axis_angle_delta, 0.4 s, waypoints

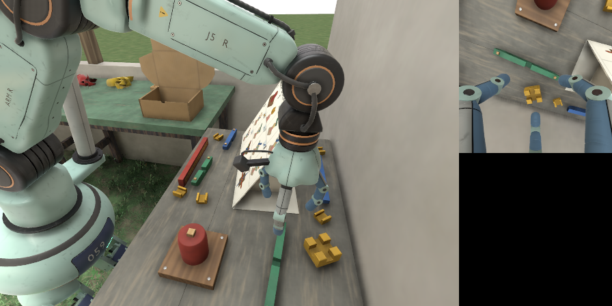R 533 46 180, -1 0 -100, 17 99 -1, 86, tips 0 -54 147, 43 25 147, -43 25 147. Base. Camera 513 -277 527, -22 79 -57, 97 25 -3

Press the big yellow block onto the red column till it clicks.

position: 9.6 2.0 -9.7; rotation: -0.03 -0.09 -1.00 4.4; gripper: 8.2; thumb: 0.0 0.4 0.0; index: -0.1 0.0 0.0; middle: 0.1 0.0 0.0
base: 0.0 0.0 0.0
